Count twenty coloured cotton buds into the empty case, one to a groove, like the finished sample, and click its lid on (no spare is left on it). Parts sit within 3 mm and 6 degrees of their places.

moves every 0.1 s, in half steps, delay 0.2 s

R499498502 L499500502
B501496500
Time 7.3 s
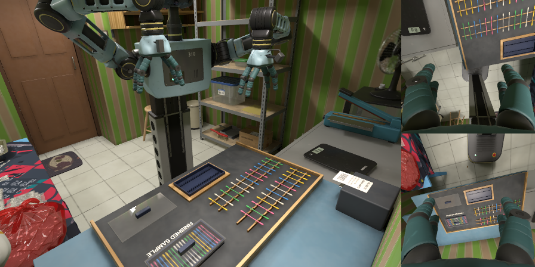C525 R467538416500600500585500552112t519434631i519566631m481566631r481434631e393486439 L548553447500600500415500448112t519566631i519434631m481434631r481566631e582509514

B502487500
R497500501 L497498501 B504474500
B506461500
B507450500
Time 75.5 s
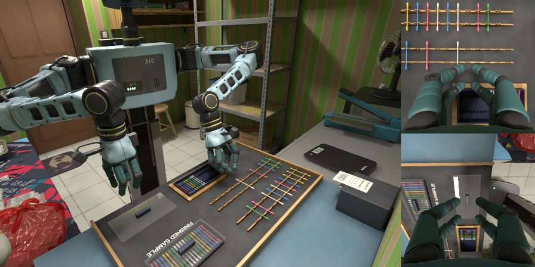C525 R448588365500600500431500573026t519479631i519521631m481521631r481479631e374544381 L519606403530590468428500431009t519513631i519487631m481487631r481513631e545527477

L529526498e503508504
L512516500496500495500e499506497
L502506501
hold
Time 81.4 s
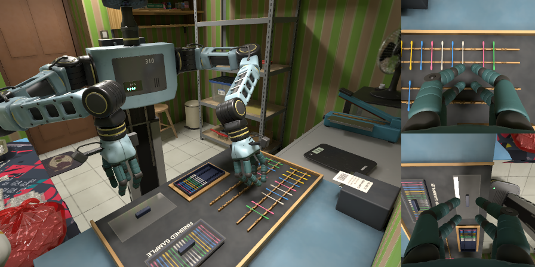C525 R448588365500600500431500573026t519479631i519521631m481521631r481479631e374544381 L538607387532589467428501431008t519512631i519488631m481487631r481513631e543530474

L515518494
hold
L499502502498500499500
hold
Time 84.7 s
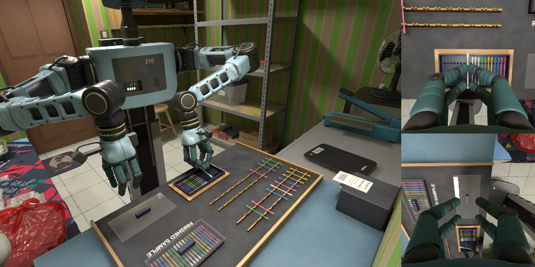C525 R448588365500600500431500573026t519479631i519521631m481521631r481479631e374544381 L494608411521595478428500431000t519506630i519493631m481491631r481508631e539529468

L498500503
L499500502
hold
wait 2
L499512502502500501500
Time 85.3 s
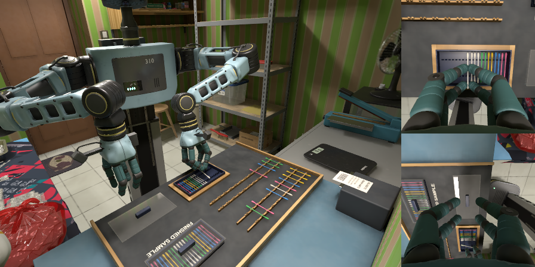C525 R448588365500600500431500573026t519479631i519521631m481521631r481479631e374544381 L494608412520596479428500431000t519506630i519493631m481491631r481508631e539529468

L500524500502502501500
L500530500
L502524501i500503498
L502514501t500501500i500500499m500503499r500498499
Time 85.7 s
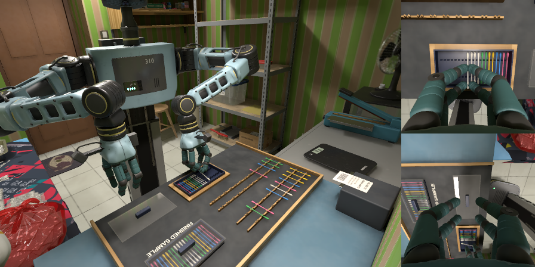C525 R448588365500600500431500573026t519479631i519521631m481521631r481479631e374544381 L494611411520596479427500431000t519506630i519493631m481491631r481508631e539530467

L501504503500500500500t500505500i500496500m500499499r500501499
Lt500507501i500494501m500497500r500504500
L499496502i500494501m500496500r500504500
L499488502
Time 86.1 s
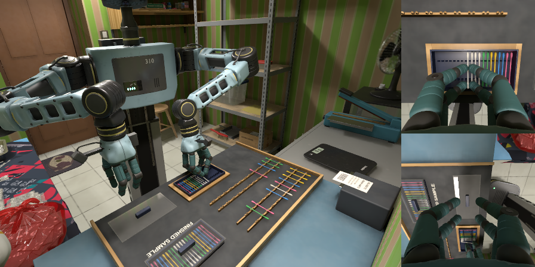C525 R448588365500600500431500573026t519479631i519521631m481521631r481479631e374544381 L494613411519596480427500432003t519510631i519490630m481490631r481510631e538532467

L503476499i500498500
L513468489498500499500
L526464473496500495500i500501500
L546468450492500493500
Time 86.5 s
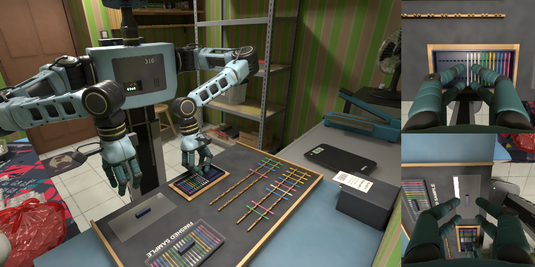C525 R448588365500600500431500573026t519479631i519521631m481521631r481479631e374544381 L494610411520596479427500432010t519513631i519487631m481487631r481513631e539530468

L564474430491500491500e498484499
L576482417489498491500e491488491
L582488411490498490500e489494487
L583492409490498490500
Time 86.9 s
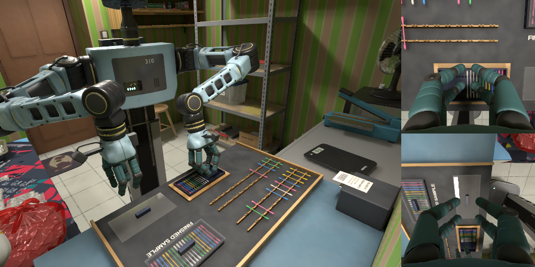C525 R448588365500600500431500573026t519479631i519521631m481521631r481479631e374544381 L504606400523594476427500432009t519513631i519487631m481487631r481513631e539528468

L582498411488500489500t500499500
L582504411487500490500
L581512412487500490500
L574520420487500490500
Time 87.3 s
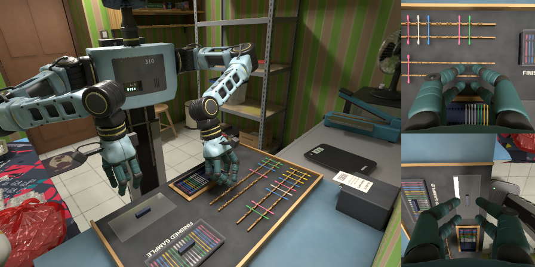C525 R448588365500600500431500573026t519479631i519521631m481521631r481479631e374544381 L518605385529591471428501431009t519513631i519488631m481487631r481513631e536529464

L563524432489500491500
L544528454490500492500
L526526473494500494500
L510518490496500495500
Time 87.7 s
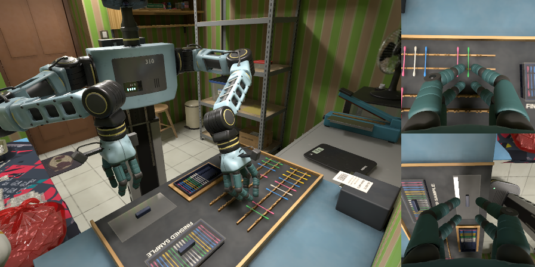C525 R448588365500600500431500573026t519479631i519521631m481521631r481479631e374544381 L529609372533588466428500431008t519512631i519488631m481487631r481513631e532534460

hold
hold
hold
L501510503498502499500
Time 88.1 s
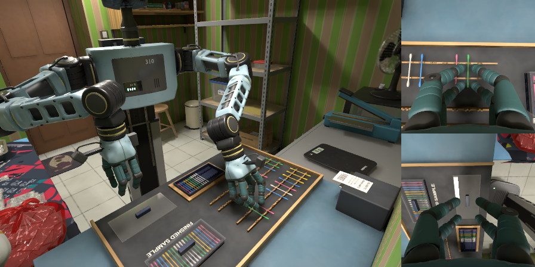C525 R448588365500600500431500573026t519479631i519521631m481521631r481479631e374544381 L531611370535587465428500431008t519512631i519488631m481487631r481513631e531536459

L500522504497502498500
L500524504
L498516503t500494500i500505500m500505500r500495500
hold
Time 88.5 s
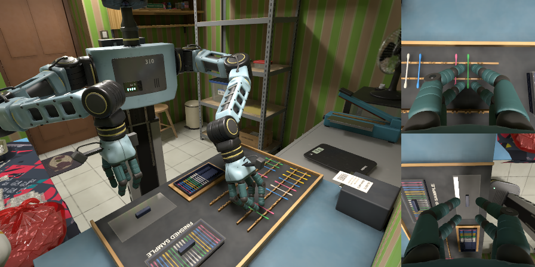C525 R448588365500600500431500573026t519479631i519521631m481521631r481479631e374544381 L531614370535586463427500431008t519512631i519488631m481487631r481513631e531537459

Lt500494500i500505500r500495500
Lt500496500i500505500m500505500r500494500
L503500504i500504500m500499500r500494500
L503492504t500497498i500504498m500505498r500495498
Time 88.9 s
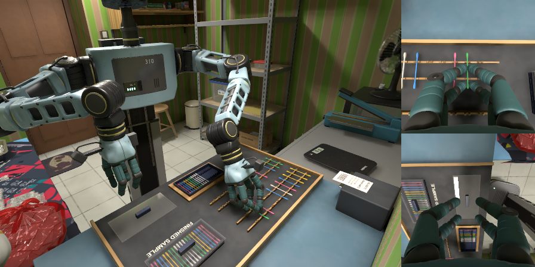C525 R448588365500600500431500573026t519479631i519521631m481521631r481479631e374544381 L530615370535586463427500431000t519506632i519492631m481490631r481509631e531537459

L500484504t500496497i500505497r500495497
L493468512502500501500t500497498
L481458526504500505500
L461454549508500507500t500497499
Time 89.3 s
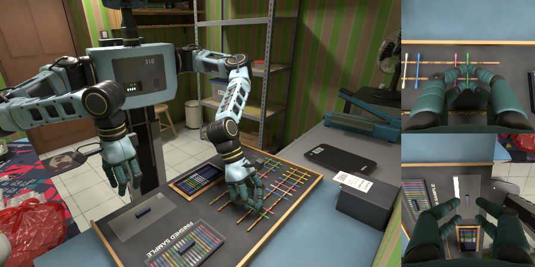C525 R448588364500600500431500573026t519479631i519521631m481521631r481479631e374544381 L530613371535586463427500431000t519505631i519493631m481491631r481508631e531536460

L441458573510500508500m500505498
L428466588510500510500e526464528
L423476597510500510500
L421486600512500511500
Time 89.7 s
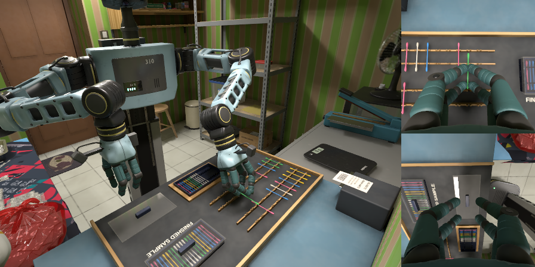C525 R448588365500600500431500573026t519479631i519521631m481521631r481479631e374544381 L522606381531589467427500431000t519505631i519493631m481491631r481508631e536530464

L418492601513500510500
L417498600513498510500t500498499i500504498
L419504599512498511500
L425512593510500510500
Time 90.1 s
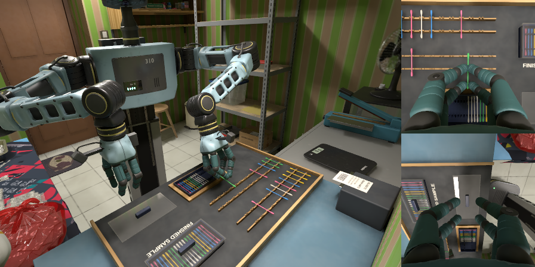C525 R448588365500600500431500573026t519479631i519521631m481521631r481479631e374544381 L509604397526592472427500431000t519506631i519493631m481491631r481508631e539527469

L435518583510500510500i500503498
L452520561
L469520540507500504500
L482516520505500503500
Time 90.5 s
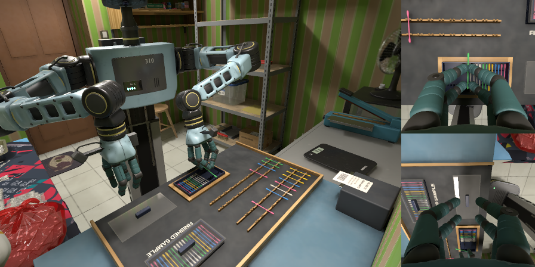C525 R448588365500600500431500573026t519479631i519521631m481521631r481479631e374544381 L497606411521595477427499431000t519506631i519493630m481491631r481508631e541528470

L492508510
L498502503
hold
hold
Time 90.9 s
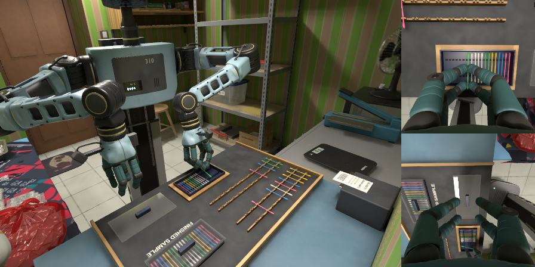C525 R448588365500600500431500573026t519479631i519521631m481521631r481479631e374544381 L495608413520596479427500431000t519506631i519492630m481491631r481508631e540529470

L500514500500498500500e493504492
L499526497502496501500e492508489
L499532497
L501524498
L502514501t500500499i500501500m500503499r500498499
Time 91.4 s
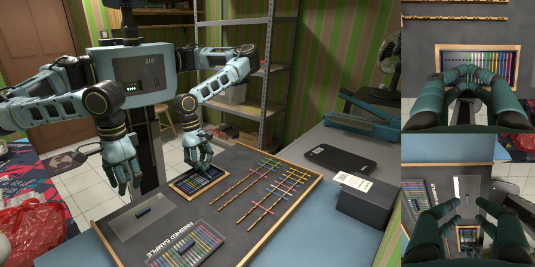C525 R448588365500600500431500573026t519479631i519521631m481521631r481479631e374544381 L495611413520596480428500430000t519506631i519492630m481491631r481508631e539530468

Lt500505500i500497500m500499499r500502499
Lt500507500i500495501m500497500r500504500
L499496502t500507501i500495501m500497500r500504500
L499486502t500504501
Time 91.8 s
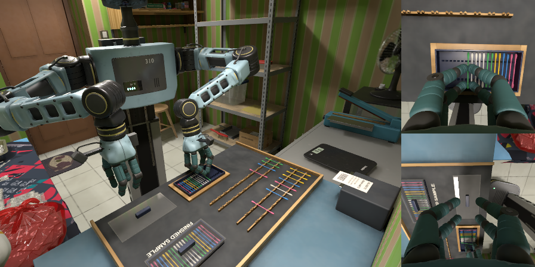C525 R448588365500600500431500573026t519479631i519521631m481521631r481479631e374544381 L495613413520596480429501430000t519508630i519491630m481490631r481509631e539531468

L503476504t500501500m500498500
L517468507498500499500m500499500
L536466513497500498500
L565470518494500494500
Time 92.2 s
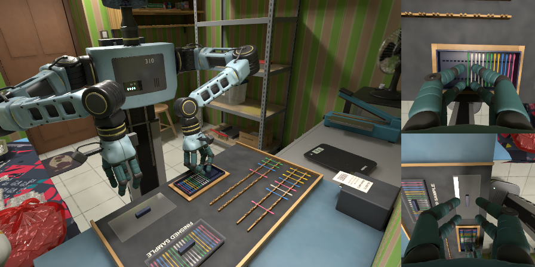C525 R448588365500600500431500573026t519479631i519521631m481521631r481479631e374544381 L496611413520596480429500430009t519513631i519487631m481488631r481512631e540530469

L590476527492500493500
L606482532491500491500
L612486533491500491500
L612492533491500491500e532492591
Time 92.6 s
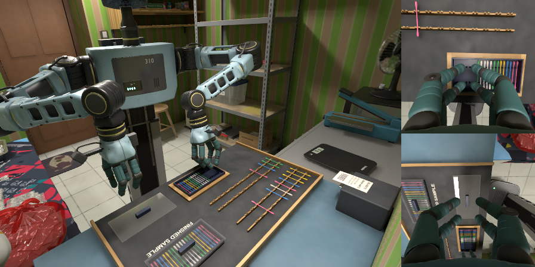C525 R448588365500600500431500573026t519479631i519521631m481521631r481479631e374544381 L507606416523595477429500430009t519513631i519487631m481488631r481513631e547527481

L614496534491500491500
L612500533491502491500
L612504533491500491500
L612508533491500491500
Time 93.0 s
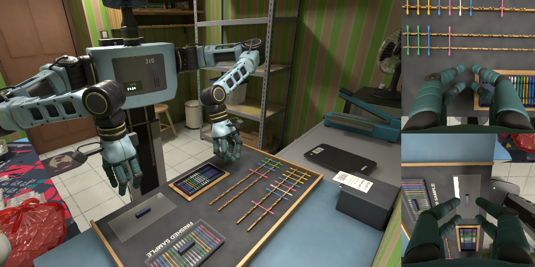C525 R448588365500600500431500573026t519479631i519521631m481521631r481479631e374544381 L526605421527592472428499430009t519513631i519487631m481488631r481513631e552526497

L609512534491500491500
L600518531491500491500
L586524527493500492500
L560526520495500493500
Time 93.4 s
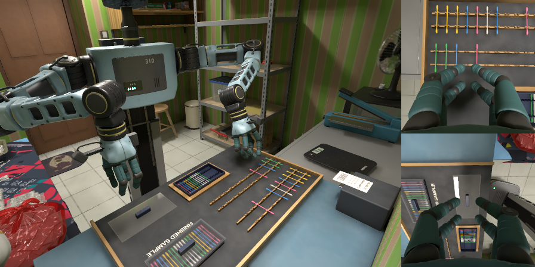C525 R448588365500600500431500573026t519479631i519521631m481521631r481479631e374544381 L543606425531589467428499431009t519513631i519487631m481488631r481513631e553528509

L535524511
L515516506497500496500
hold
hold
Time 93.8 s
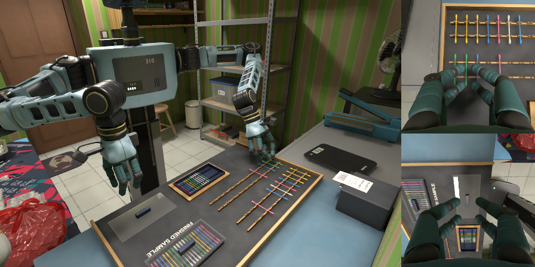C525 R448588365500600500431500573026t519479631i519521631m481521631r481479631e374544381 L555610429534587464428500431009t519513631i519487631m481488631r481513631e553531516

hold
L496510503
L495522502
L496524500
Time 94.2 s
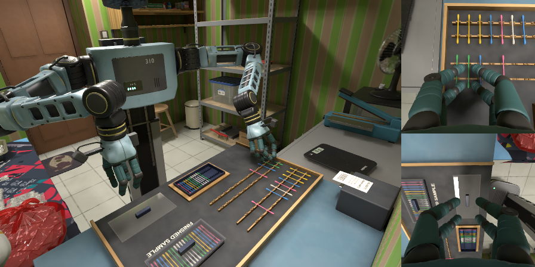C525 R448588365500600500431500573026t519479631i519521631m481521631r481479631e374544381 L556612429535587464428500431009t519513631i519487631m481488631r481513631e553532517

L497516501t500496500i500506500m500504500r500496500
hold
L499500502t500496500m500504500r500496500
Lt500496500i500505499m500505500r500495500
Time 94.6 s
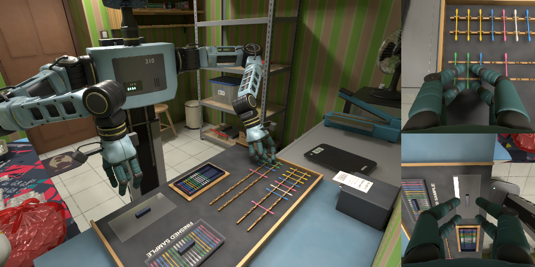C525 R448588365500600500431500573026t519479631i519521631m481521631r481479631e374544381 L556615429535587464428500431006t519511631i519489631m481488631r481512631e553533515

Lt500496500i500504500m500505500r500495500
L499492502t500500499i500502499m500501499r500499499
L497482501t500498498i500506497m500506497r500494497
L488468498502500501500i500505497m500505497r500496497
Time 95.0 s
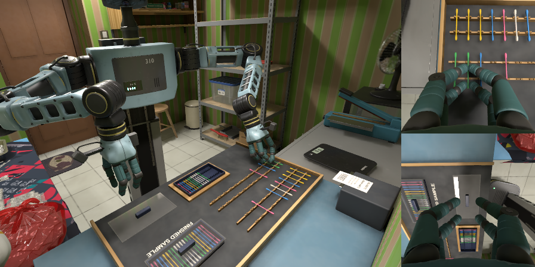C525 R448588365500600500431500573026t519479631i519521631m481521631r481479631e374544381 L556615429535587464428500431000t519507631i519493632m481491632r481509632e553532515

L473460494503500504500t500495498i500509496m500509496r500491496
L445456488504500505500t500498499i500504498m500504498r500496498
L419460480506500506500t500498500
L396468476510500508500
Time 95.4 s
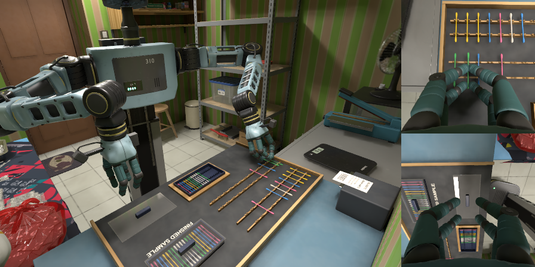C525 R448588365500600500431500573026t519479631i519521631m481521631r481479631e374544381 L554611429534587465428500431000t519507630i519495630m481492631r481508631e553532516

L389476473510500508500
L385484472509500509500t500498499
L384490474509500509500
L384494474509500509500
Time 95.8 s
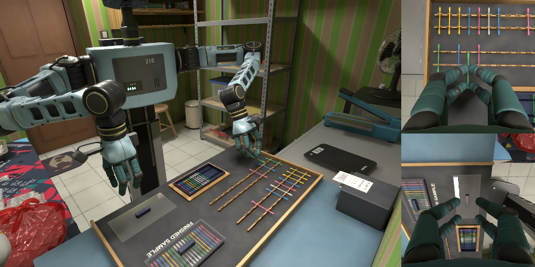C525 R448588365500600500431500573026t519479631i519521631m481521631r481479631e374544381 L537605424530590469428500431000t519508631i519495630m481491631r481508630e553529503

L386498475509500509500e475490401
L387502473509500509500e469496400
L388506474509502509500e464500404
L395510475509502509500
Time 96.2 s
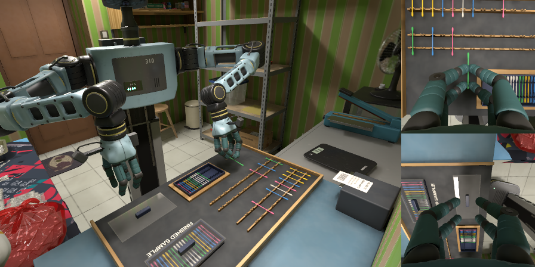C525 R448588365500600500431500573026t519479631i519521631m481521631r481479631e374544381 L520604420526593473428500430000t519508630i519495630m481491631r481508630e551528491

L408516481507500508500
L434518486506500506500i500503499
L458518493
L481512496501500503500
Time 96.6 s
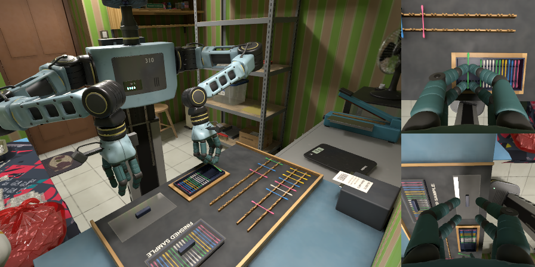C525 R448588365500600500431500573026t519479631i519521631m481521631r481479631e374544381 L500606415521595479428501431000t519508630i519495630m481491631r481508630e543530473

L493506501
hold
hold
L501514503i500504498
